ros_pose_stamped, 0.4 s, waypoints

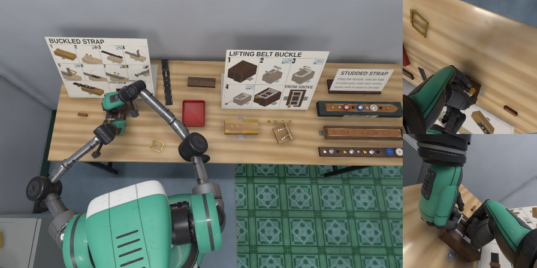R 601 136 65, -1 25 -97, -3 97 25, 0, tips 21 44 80, 17 51 125, 6 43 74, -10 40 66, -22 39 60. L 558 157 50, 71 48 -52, 11 65 75, 11, tips 15 -28 124, 15 -65 126, 6 -43 74, -10 -40 66, -22 -39 59. Base. Camera 121 -187 1149, 28 -5 -96, -16 -99 1
right_pose: {position: {x: 0.6010, y: 0.1361, z: 0.0645}, orientation: {x: 0.015, y: -0.992, z: -0.128, w: 0.002}}
right_gripper: {position: 0.0000}
right_thumb: {thumb_x: 0.0207, thumb_y: 0.0442, thumb_z: 0.0801}
right_index: {index_x: 0.0167, index_y: 0.0506, index_z: 0.1253}
right_middle: {middle_x: 0.0061, middle_y: 0.0434, middle_z: 0.0744}
right_ring: {ring_x: -0.0095, ring_y: 0.0404, ring_z: 0.0664}
right_little: {little_x: -0.0222, little_y: 0.0388, little_z: 0.0598}
left_pose: {position: {x: 0.5580, y: 0.1570, z: 0.0503}, orientation: {x: 0.209, y: 0.845, z: 0.364, w: 0.330}}
left_gripper: {position: 0.0110}
left_thumb: {thumb_x: 0.0148, thumb_y: -0.0281, thumb_z: 0.1242}
left_index: {index_x: 0.0149, index_y: -0.0650, index_z: 0.1255}
left_middle: {middle_x: 0.0062, middle_y: -0.0432, middle_z: 0.0739}
left_ring: {ring_x: -0.0100, ring_y: -0.0401, ring_z: 0.0662}
left_little: {little_x: -0.0215, little_y: -0.0387, little_z: 0.0591}
base: {forward: 0.0000, left: 0.0000, turn_left: 0.000}

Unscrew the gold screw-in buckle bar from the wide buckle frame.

right_pose: {position: {x: 0.6022, y: 0.1356, z: 0.0629}, orientation: {x: 0.014, y: -0.992, z: -0.127, w: 0.002}}
right_thumb: {thumb_x: 0.0207, thumb_y: 0.0443, thumb_z: 0.0800}
right_index: {index_x: 0.0159, index_y: 0.0535, index_z: 0.1249}
right_middle: {middle_x: 0.0061, middle_y: 0.0431, middle_z: 0.0752}
right_ring: {ring_x: -0.0095, ring_y: 0.0404, ring_z: 0.0663}
right_little: {little_x: -0.0217, little_y: 0.0381, little_z: 0.0602}
left_pose: {position: {x: 0.5591, y: 0.1578, z: 0.0492}, orientation: {x: 0.208, y: 0.847, z: 0.359, w: 0.331}}
left_gripper: {position: 0.0000}
left_thumb: {thumb_x: 0.0164, thumb_y: -0.0405, thumb_z: 0.1212}
left_index: {index_x: 0.0174, index_y: -0.0518, index_z: 0.1222}
left_middle: {middle_x: 0.0061, middle_y: -0.0433, middle_z: 0.0731}
left_ring: {ring_x: -0.0100, ring_y: -0.0401, ring_z: 0.0652}
left_little: {little_x: -0.0212, little_y: -0.0388, little_z: 0.0592}
base: {forward: -0.0001, left: 0.0000, turn_left: 0.000}
